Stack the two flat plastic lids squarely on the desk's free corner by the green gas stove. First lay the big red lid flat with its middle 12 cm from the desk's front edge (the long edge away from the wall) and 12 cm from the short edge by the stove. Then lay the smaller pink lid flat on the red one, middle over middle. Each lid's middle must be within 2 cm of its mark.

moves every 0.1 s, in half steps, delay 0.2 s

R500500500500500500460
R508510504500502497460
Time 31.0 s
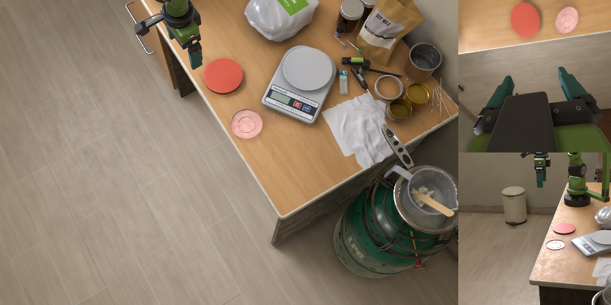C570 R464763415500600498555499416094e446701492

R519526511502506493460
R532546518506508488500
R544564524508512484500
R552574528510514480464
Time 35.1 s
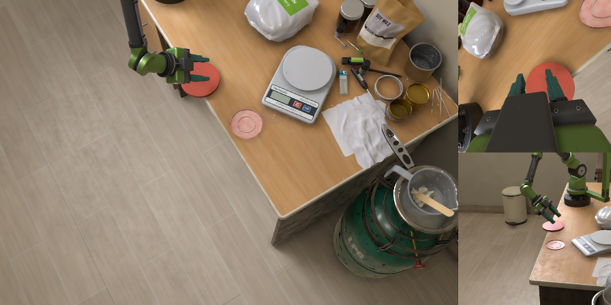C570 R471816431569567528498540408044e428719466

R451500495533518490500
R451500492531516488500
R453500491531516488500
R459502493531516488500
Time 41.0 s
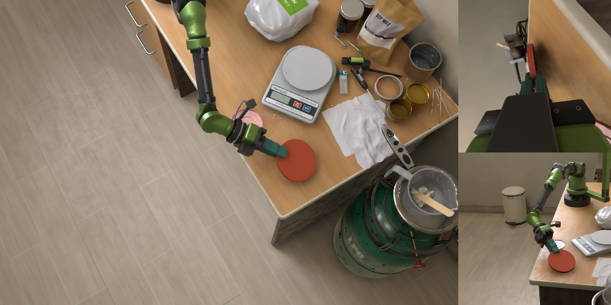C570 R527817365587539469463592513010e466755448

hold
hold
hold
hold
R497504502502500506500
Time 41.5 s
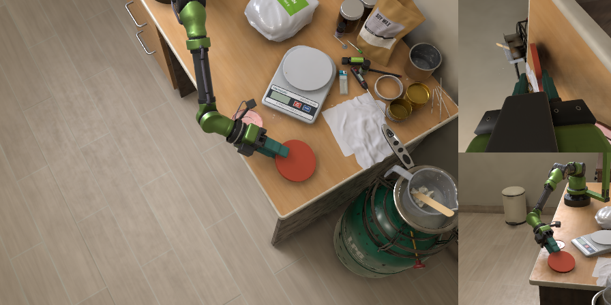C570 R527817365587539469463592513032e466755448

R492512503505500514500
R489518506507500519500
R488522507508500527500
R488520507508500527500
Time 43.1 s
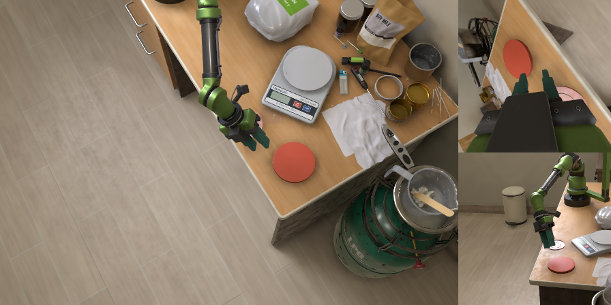C570 R510817372552581473416554501032e476739459

R460508531485484529500
R460506531485484529500
R460506531484484528500e500466530
R462506529485486527500e492464526
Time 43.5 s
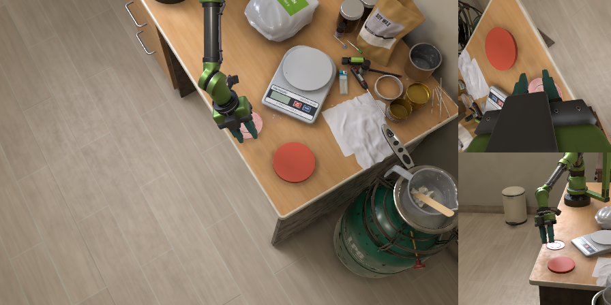C570 R502818379537587468407534485032e479731466

R464508528486486528500e490470523
R472512519487486525500e495480516
R485518509489490519500e501494507
R495518504494494512500e502502499
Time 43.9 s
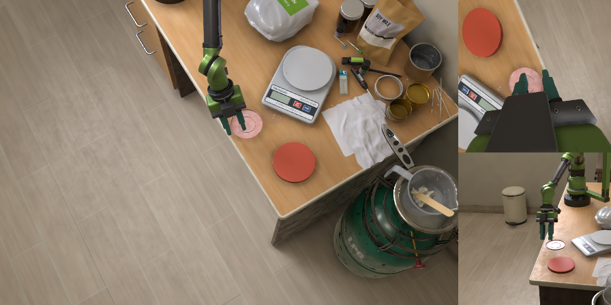C570 R493819385522589461405511471032e478724472

R498512501
hold
R500500500500500500500
R500500500
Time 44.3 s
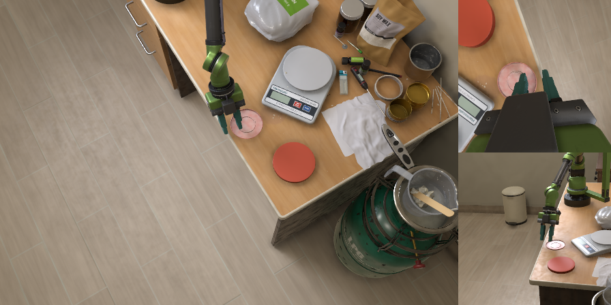C570 R491822387516589458406500466032e478723473

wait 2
R500502500500500500485
R502506499
R502510499
R500512500
R500512500
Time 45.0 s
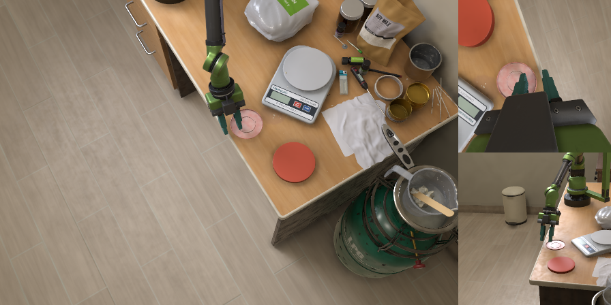C570 R491823387516589457406500466032e478724472

R500512500
R500512500
R500512500
R500500500
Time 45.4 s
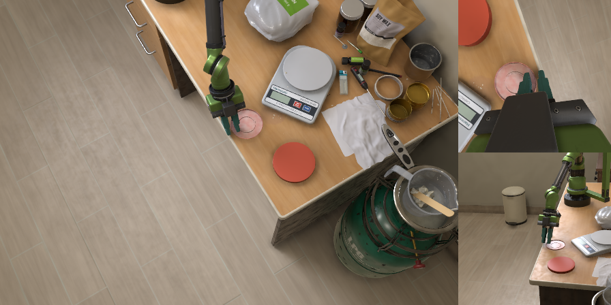C570 R491826387516589457406500466017e478725471

hold
hold
hold
hold
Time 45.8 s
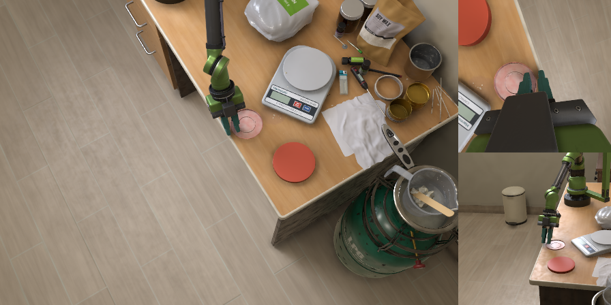C570 R491826387516589457406500466017e477725471

hold
R500500500500500500497
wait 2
R498500501500500500497
hold
R500500500500500500497
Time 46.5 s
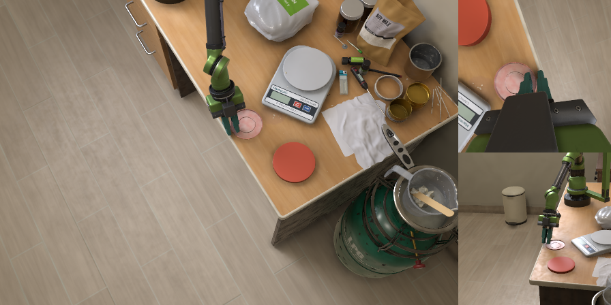C570 R491826387516589457406500466012e477725471

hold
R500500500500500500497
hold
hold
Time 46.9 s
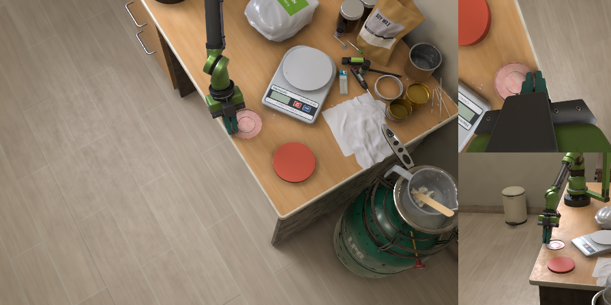C570 R491826387516589457406500466003e477725471

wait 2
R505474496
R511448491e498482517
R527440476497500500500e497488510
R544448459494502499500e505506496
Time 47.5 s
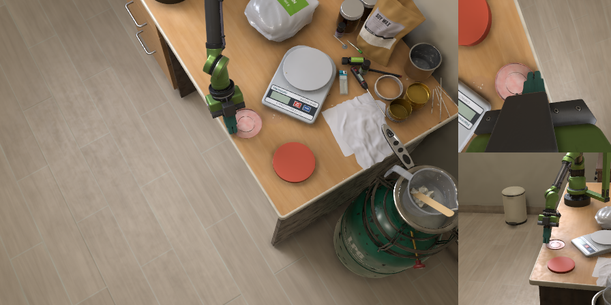C570 R491824386516589458406500466003e477724472

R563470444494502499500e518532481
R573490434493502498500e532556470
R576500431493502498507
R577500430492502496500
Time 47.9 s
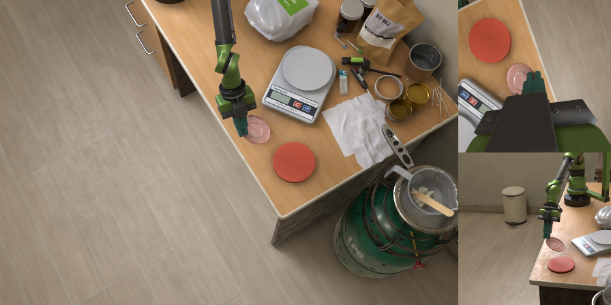C570 R499814380516588455406500466004e479726471

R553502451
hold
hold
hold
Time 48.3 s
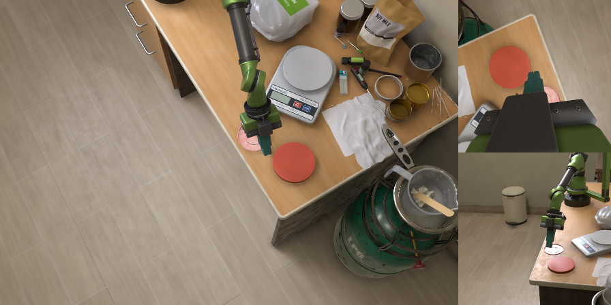C570 R515813365516586451405500468000e485741464

R478510514503498500516
R453520531504498502500
R435524543507498502500
R430528547507496502500
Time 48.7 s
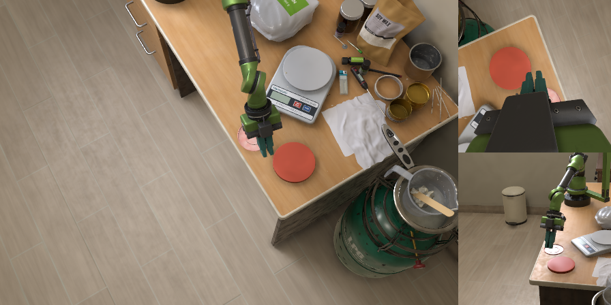C570 R514814366517586452405500467015e484740464

R441528538
R460528526503498500500
R478518514
R491508505
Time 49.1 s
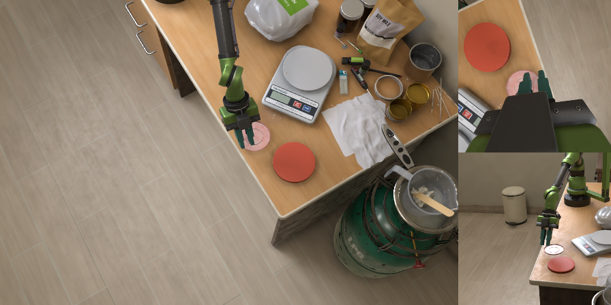C570 R500820375517588455406500465017e478730467

hold
hold
hold
R498500501
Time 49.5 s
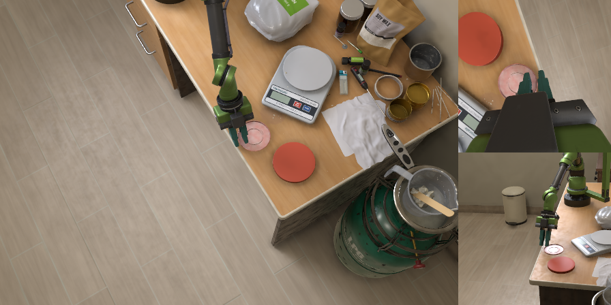C570 R497823377517588456406500465017e476729466

R498504501
R498510501
R498512501
R498512501
R500510500
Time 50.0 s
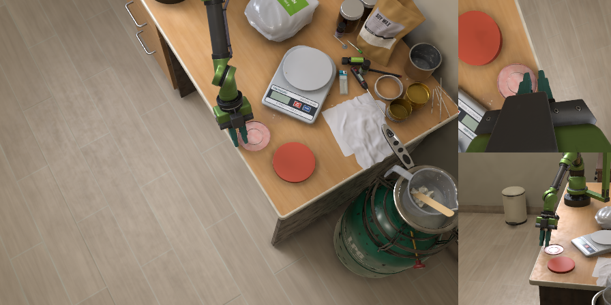C570 R497824377517588456406500465017e476729466

R501510502
R501512502
R500512500
R500500500
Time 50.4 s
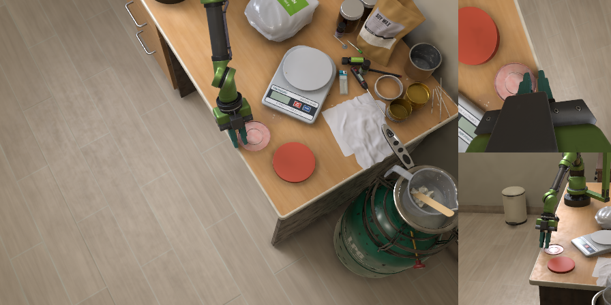C570 R497826377517588456406500465017e475730465

hold
hold
hold
hold
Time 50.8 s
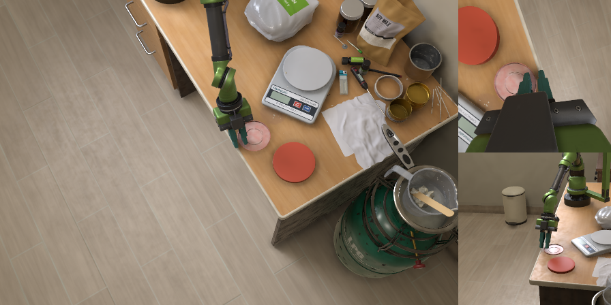C570 R497826377517588456406500465017e475730465

hold
R500500500500500500497
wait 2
R500500500500500500497
hold
R500500500500500500497
